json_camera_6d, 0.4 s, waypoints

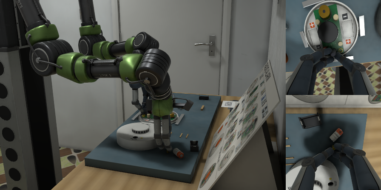R 65 141 865, 8 99 15, -28 17 -95, 0, tips 0 -7 145, 12 10 146, -12 4 145. L 4 48 1143, 16 94 31, -60 34 -72, 2, tips 0 11 146, 12 -13 147, -12 -5 145. Base. Camera 431, -3 -96 -28
{"right": {"position": [0.065, 0.141, 0.865], "rotation": [0.956, -0.038, -0.290, -0.280, 0.166, -0.946], "gripper": 0.000, "thumb": [0.000, -0.007, 0.145], "index": [0.012, 0.010, 0.146], "middle": [-0.012, 0.004, 0.145]}, "left": {"position": [0.004, 0.048, 1.143], "rotation": [0.784, 0.069, -0.617, -0.600, 0.340, -0.724], "gripper": 0.002, "thumb": [0.000, 0.011, 0.146], "index": [0.012, -0.013, 0.147], "middle": [-0.012, -0.005, 0.145]}, "base": [0.000, 0.000, 0.000]}

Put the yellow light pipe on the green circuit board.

{"right": {"position": [0.065, 0.141, 0.865], "rotation": [0.956, -0.038, -0.290, -0.280, 0.166, -0.946], "gripper": 0.000, "thumb": [0.000, -0.003, 0.143], "index": [0.012, 0.006, 0.145], "middle": [-0.012, 0.003, 0.145]}, "left": {"position": [0.004, 0.048, 1.143], "rotation": [0.784, 0.069, -0.617, -0.600, 0.340, -0.724], "gripper": 0.010, "thumb": [0.000, 0.014, 0.145], "index": [0.012, -0.017, 0.146], "middle": [-0.012, -0.009, 0.145]}, "base": [0.000, 0.000, 0.000]}
